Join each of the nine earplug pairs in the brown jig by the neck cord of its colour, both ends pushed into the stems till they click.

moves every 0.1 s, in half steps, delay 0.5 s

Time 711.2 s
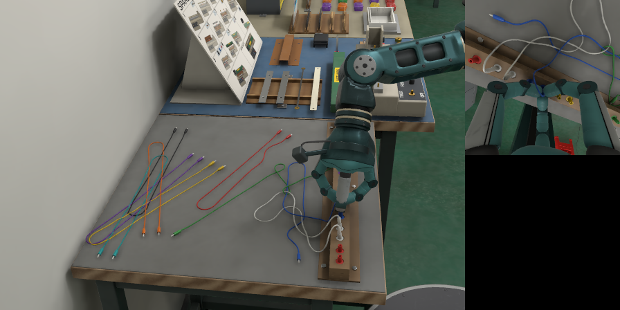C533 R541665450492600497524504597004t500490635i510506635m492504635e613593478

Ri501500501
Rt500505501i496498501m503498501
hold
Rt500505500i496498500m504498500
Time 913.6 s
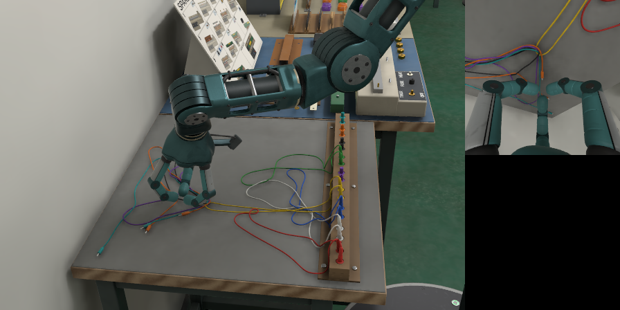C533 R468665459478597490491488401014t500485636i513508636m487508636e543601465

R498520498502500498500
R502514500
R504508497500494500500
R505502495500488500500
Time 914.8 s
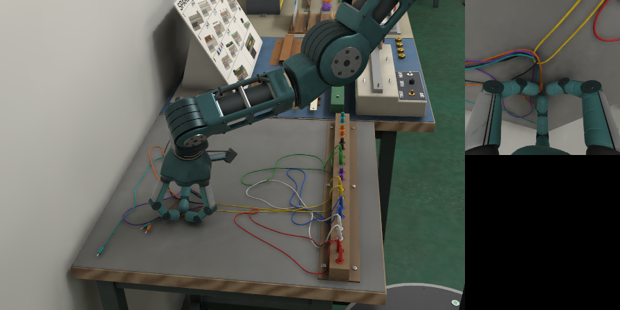C533 R468674457483598491499490400014t500485636i513508636m487508636e538597463

R507500493500486500500
R507500495500486500500
R508500497500484500500
R510500496500484500500
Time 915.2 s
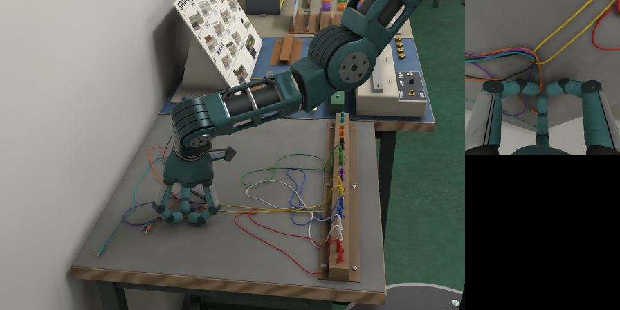C533 R469673455485598489512491401014t500485636i513508636m487508636e541600464

R507500495498486500500
R507500495498486500500
R508500497500484502500
R508500497500486500500
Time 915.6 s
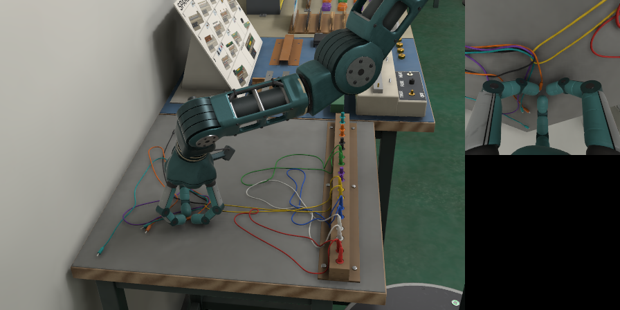C533 R470674454486598487523491403014t500485636i513508636m487508636e544602464

R504492499500494500500
R498484500500502500500
R497478505498502502500
R497470507494500503500
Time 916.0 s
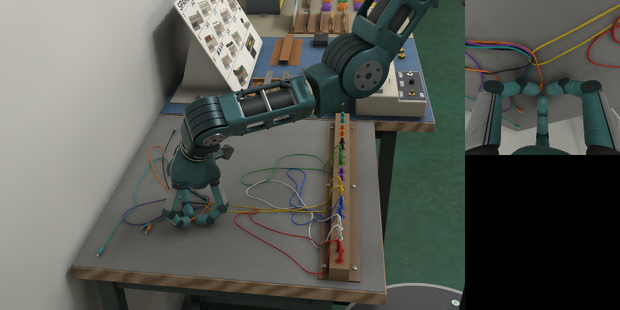C533 R472674453488598485534490406014t500485636i513508636m487508636e547604465

R501470508494498503500
R501474506495496505500
R501484504
hold
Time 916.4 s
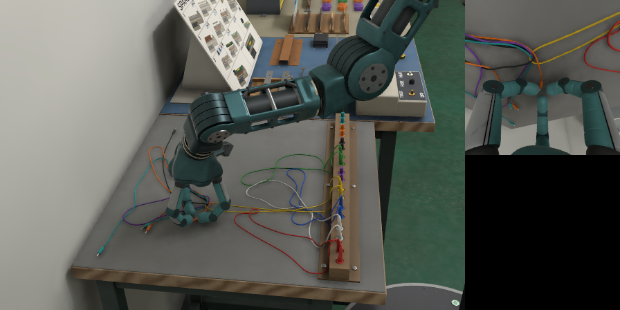C533 R473672452488598485539491408014t500485636i513508636m487508636e549605465

hold
hold
R500486500500508500500
R500476500500516500500
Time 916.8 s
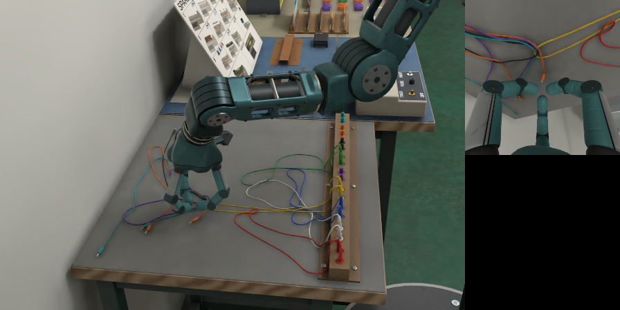C533 R473666454486597481541488409014t500485636i513508636m487508636e552607468

R502482498500526500500
R502498498500532498500
R502514498500522498500
R500520498
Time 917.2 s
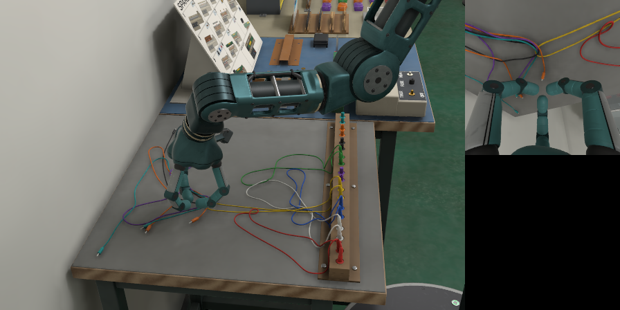C533 R473665454485597481541488410014t500485636i513508636m487508636e552607468

R500516500
hold
hold
hold
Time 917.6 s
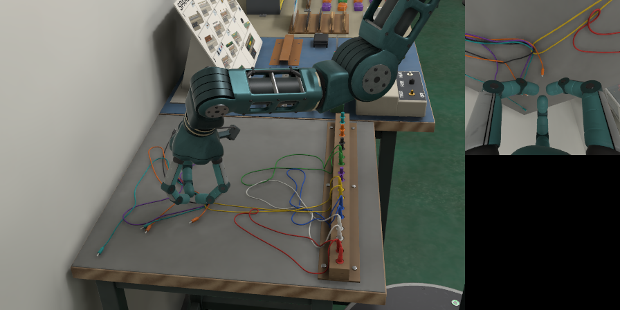C533 R473662454482597483524488404014t500485636i513508636m487508636e550606466

R500518500
R500534500
R500536500500500502500
R500530500
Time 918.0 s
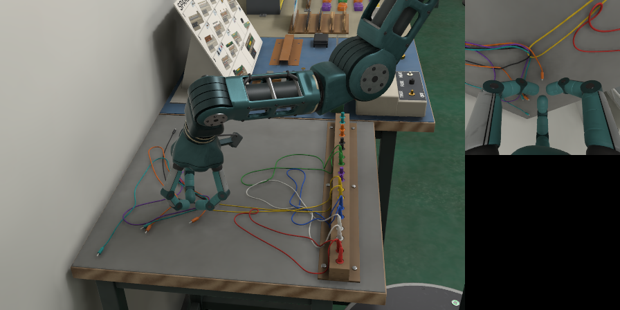C533 R473665454482597484521488403014t500485636i513508636m487508636e550606466

R502524500
R502516500
R500508500
hold
